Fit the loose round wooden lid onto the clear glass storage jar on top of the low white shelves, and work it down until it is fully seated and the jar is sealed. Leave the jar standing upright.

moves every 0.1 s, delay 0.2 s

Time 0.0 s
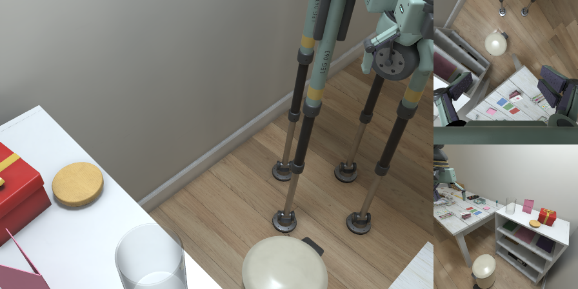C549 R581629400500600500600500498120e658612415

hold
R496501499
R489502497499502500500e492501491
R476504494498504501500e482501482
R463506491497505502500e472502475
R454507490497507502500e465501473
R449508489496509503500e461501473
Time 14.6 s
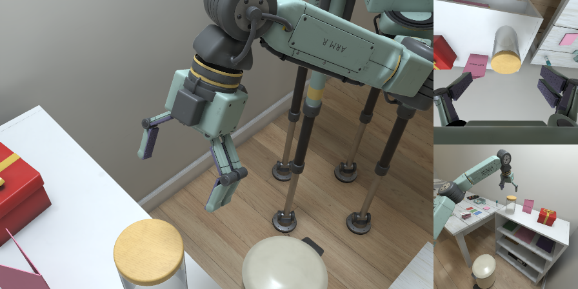C549 R489629342469587461578500438120e581622391

hold
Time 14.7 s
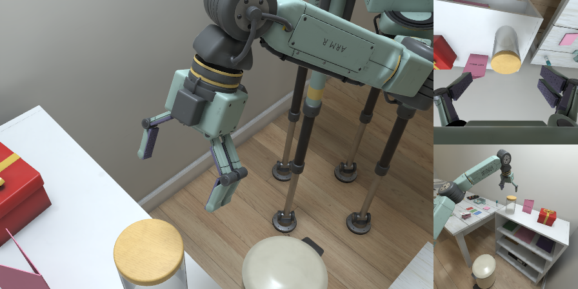C549 R489629342469587461578500438120e581622391

done
